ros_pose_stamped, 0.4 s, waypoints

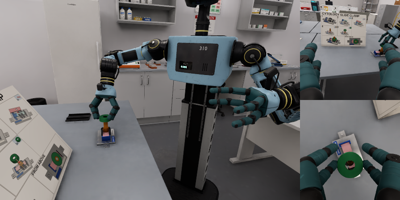R 480 -259 954, 39 18 -90, 44 -90 1, 41, tips 19 -29 131, 19 29 131, -19 31 131, -19 -31 131. L 483 196 1104, 57 -81 -12, -81 -58 7, 112, tips 19 66 131, 19 -66 131, -19 -66 131, -19 66 131. Base. Camera 949 235 1256, -82 -47 -32, -51 86 3
right_pose: {position: {x: 0.4797, y: -0.2594, z: 0.9541}, orientation: {x: -0.951, y: -0.219, z: -0.214, w: 0.047}}
right_gripper: {position: 0.0412}
right_thumb: {thumb_x: 0.0186, thumb_y: -0.0286, thumb_z: 0.1310}
right_index: {index_x: 0.0186, index_y: 0.0288, index_z: 0.1309}
right_middle: {middle_x: -0.0186, middle_y: 0.0311, middle_z: 0.1313}
right_ring: {ring_x: -0.0186, ring_y: -0.0308, ring_z: 0.1312}
left_pose: {position: {x: 0.4832, y: 0.1960, z: 1.1040}, orientation: {x: 0.675, y: -0.320, z: 0.578, w: 0.328}}
left_gripper: {position: 0.1117}
left_thumb: {thumb_x: 0.0186, thumb_y: 0.0661, thumb_z: 0.1310}
left_index: {index_x: 0.0186, index_y: -0.0662, index_z: 0.1310}
left_middle: {middle_x: -0.0186, middle_y: -0.0662, middle_z: 0.1310}
left_ring: {ring_x: -0.0186, ring_y: 0.0662, ring_z: 0.1310}
base: {forward: 0.0000, left: 0.0000, turn_left: 0.000}

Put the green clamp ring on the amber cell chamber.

right_pose: {position: {x: 0.4815, y: -0.2588, z: 0.9254}, orientation: {x: -0.951, y: -0.219, z: -0.214, w: 0.047}}
right_gripper: {position: 0.0416}
right_thumb: {thumb_x: 0.0185, thumb_y: -0.0288, thumb_z: 0.1310}
right_index: {index_x: 0.0186, index_y: 0.0295, index_z: 0.1309}
right_middle: {middle_x: -0.0186, middle_y: 0.0051, middle_z: 0.1243}
right_ring: {ring_x: -0.0186, ring_y: -0.0058, ring_z: 0.1243}
left_pose: {position: {x: 0.4831, y: 0.1961, z: 1.1040}, orientation: {x: 0.675, y: -0.320, z: 0.579, w: 0.328}}
base: {forward: 0.0001, left: 0.0001, turn_left: 0.000}
